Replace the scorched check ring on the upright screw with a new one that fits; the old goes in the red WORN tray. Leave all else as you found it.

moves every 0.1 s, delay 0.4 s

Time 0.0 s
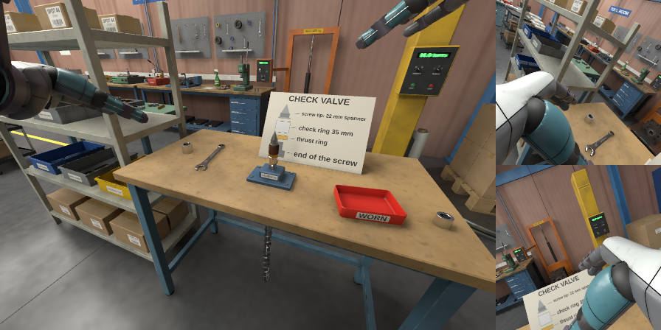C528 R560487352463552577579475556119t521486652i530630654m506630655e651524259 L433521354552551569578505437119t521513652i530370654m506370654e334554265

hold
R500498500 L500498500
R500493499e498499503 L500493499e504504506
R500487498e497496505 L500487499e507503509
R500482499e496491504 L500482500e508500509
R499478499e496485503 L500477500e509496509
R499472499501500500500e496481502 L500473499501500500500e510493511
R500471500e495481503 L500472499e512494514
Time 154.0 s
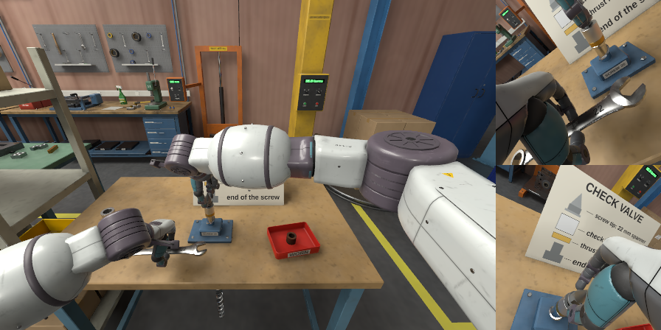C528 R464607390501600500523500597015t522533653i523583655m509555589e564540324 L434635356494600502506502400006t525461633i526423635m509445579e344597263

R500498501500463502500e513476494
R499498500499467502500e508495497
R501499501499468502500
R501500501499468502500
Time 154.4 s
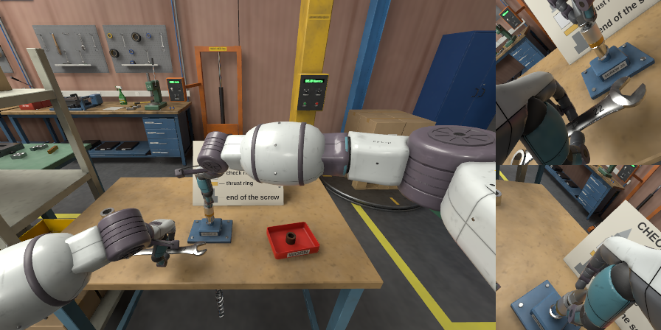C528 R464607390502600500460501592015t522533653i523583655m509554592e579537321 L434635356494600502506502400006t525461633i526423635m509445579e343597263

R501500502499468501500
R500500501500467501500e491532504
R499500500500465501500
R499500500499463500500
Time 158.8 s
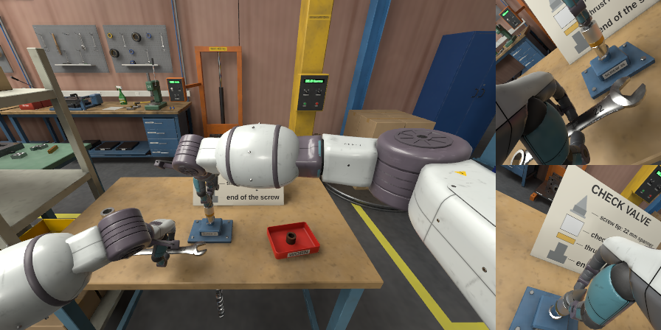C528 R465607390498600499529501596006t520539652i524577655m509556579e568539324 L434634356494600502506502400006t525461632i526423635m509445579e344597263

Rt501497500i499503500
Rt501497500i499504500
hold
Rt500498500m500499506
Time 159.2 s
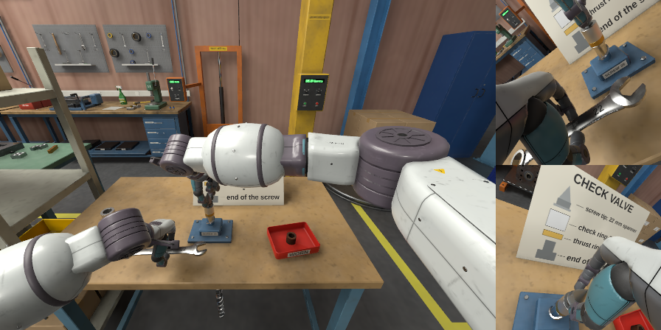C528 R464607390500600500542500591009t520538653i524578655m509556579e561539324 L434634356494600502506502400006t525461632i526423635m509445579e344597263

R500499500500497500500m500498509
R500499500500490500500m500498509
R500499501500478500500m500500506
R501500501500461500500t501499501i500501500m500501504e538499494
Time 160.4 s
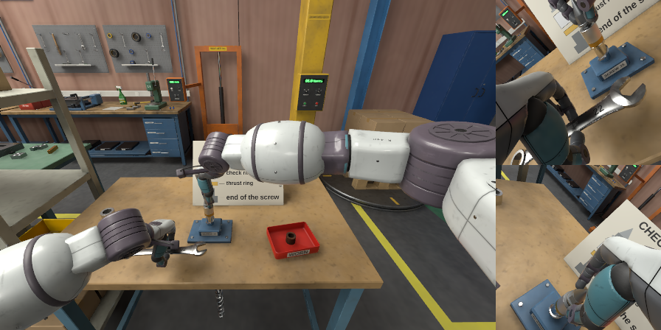C528 R464607391502600500452501588015t522533653i523584655m509554593e579536321 L434634356494600502506502400006t525461632i526423635m509445579e343597263

R501500501499467501500
R500500501499467501500e490534505
R498500500499465500500
R499500500499462500500
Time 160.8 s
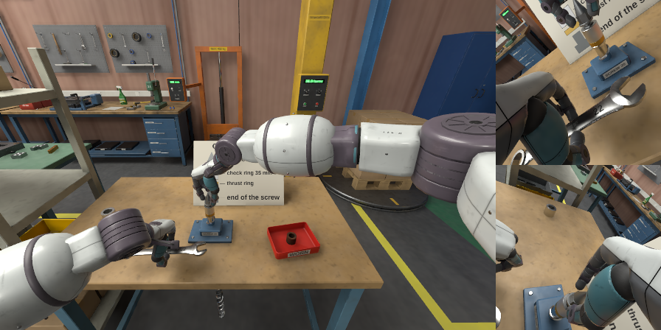C528 R464607391501600501418500557015t522533653i523584655m509554593e583532320 L434635356494600502506502400006t525461632i526423635m509445579e344597263

R499500499499458500500e461524508
R500501500499454500500
R498501500500450500500e434506509
R498502499500447499500
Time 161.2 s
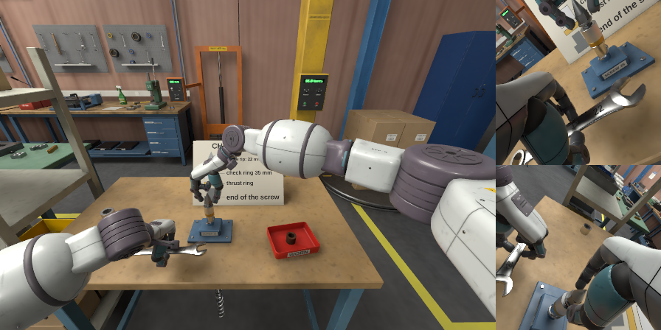C528 R464607391501600500402500519015t522533653i523584655m509554593e579545321 L434634356494600502506502400006t525461632i526423635m509445579e344597263

R498500499500446499500t500501500
R498500498499455498500t500503500i500497500
R498500498499468498500t500507499i500494499m500500499
R500499498500481497500t500502500i500499500m499500500
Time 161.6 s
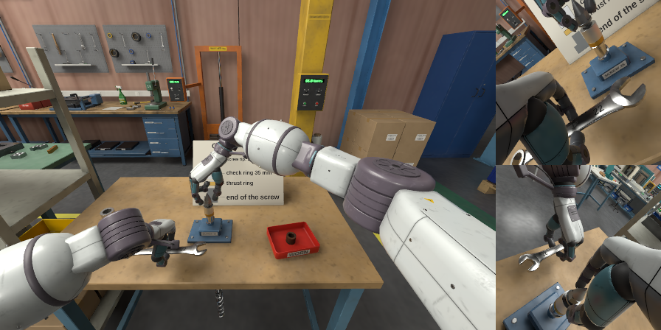C528 R464607391499600501414499449015t522533653i523584655m509554593e561553324 L434634356494600502506502400006t525461632i526423635m509445579e344597263

Rt499503500i500498500
Rt499499500i500497500
Rt500499500
Rt501508498i501493498m500500499
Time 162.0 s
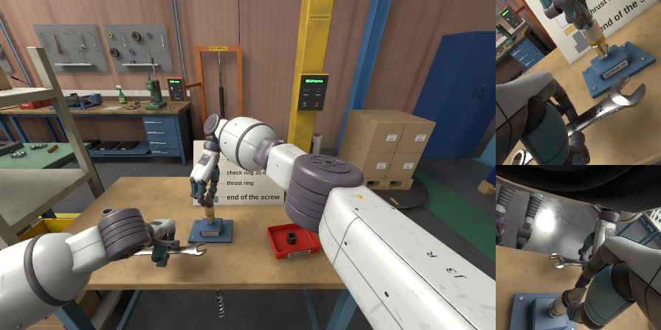C528 R464607391498600500454499411009t522537653i523580654m509554592e532551324 L434634356494600502506502400006t525461632i526423635m509445579e345597263

Rt502521494i503482494m501500496
Rt503527491i504476491 Lt501491497
R500500500m500500496
Rm500500496
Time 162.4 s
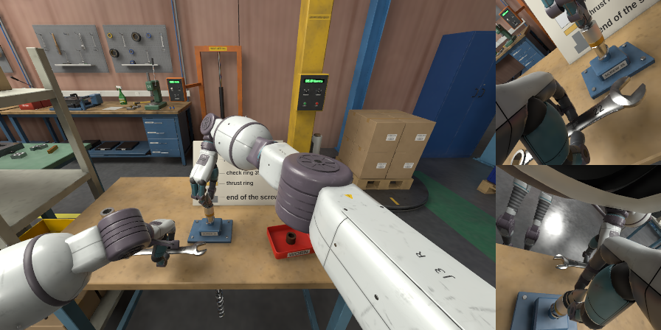C528 R464607390500600500458500409009t521537653i523579655m508554593e526550323 L434634356494600502506502400006t525461632i526423635m509445579e344597263

Rt503524492m500500496
Rt503523492i504478492m500500496
Rm500500496
Rt503522493i504479493m500500496
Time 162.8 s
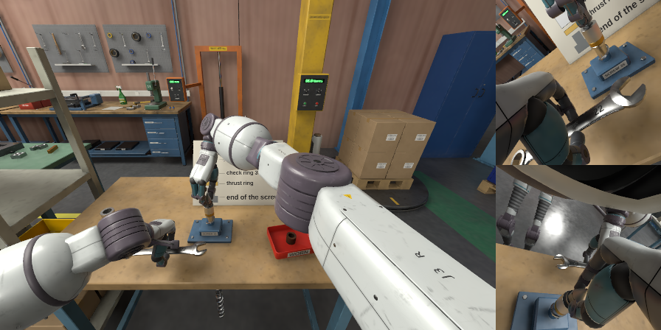C528 R464607390500600500458500409004t521540653i524577654m509554588e526550323 L434634356494600502506502400006t525461633i526423635m509445579e344597263

R500500500500505500500e510498502
R500500500500512500500t503521493i503480493m500501497e525500503
R501500500500526500500t502521493i502481493
R501499500500540501500t503520494i502482494m500501498e574509505
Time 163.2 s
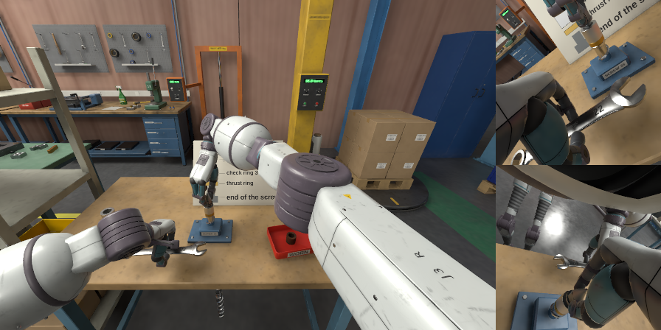C528 R464607390500600500458500409004t521540653i524577654m509554583e526550323 L434634356494600502506502400006t525461633i526423635m509445579e344597263

R501499500500550501500t502519494i501483494
R501499500500553502500e583503497
R501499500500552502500t502518495i502484495
R500498499500548502500e561483491
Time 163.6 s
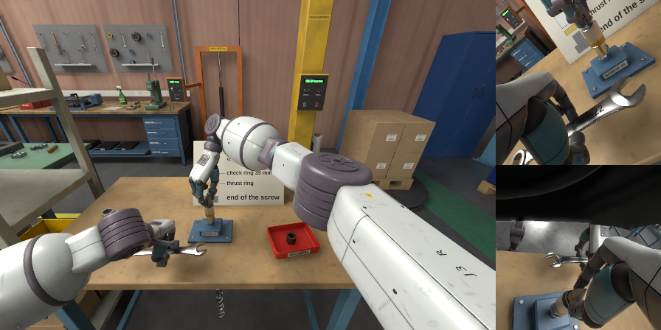C528 R464607391502600500437501423005t521540653i525576654m509555579e536551324 L434635356494600502506502400006t525461633i526423635m509445579e344597263

R500499499501544502500t503517495e548473491
R500499499501540502500i502486495
R500499499501536502500t503517495i502487496e524467493
R499499499501533502500t503516495
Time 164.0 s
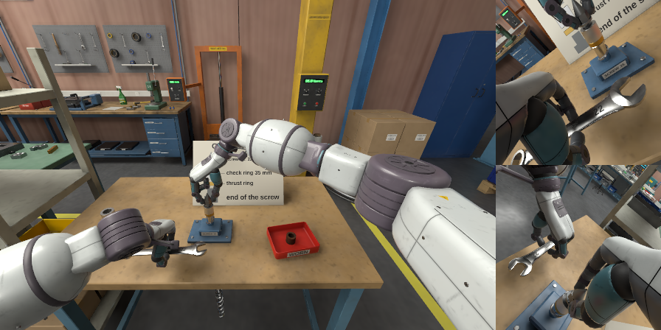C528 R464607391502600499401502484005t521540653i524576654m509556578e566551324 L434634356494600502506502400006t525461633i526423635m509445579e344597263

R499499499501531501500i502487496e504458495
R499499499500531501500
R499500499500531500500e497475497
R499500499501530500500e499498500
